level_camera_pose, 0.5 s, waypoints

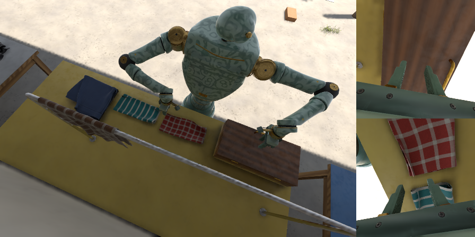R -17 979 484, 1 100 0, -39 0 -92, 50. L 528 863 237, -5 99 -12, 39 13 91, 39. Base. Camera 1073, 6 92 40, 100 -6 0
R496745371501600500461500408050 L632716309495599488539513591039 B500500500

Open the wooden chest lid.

B500510500
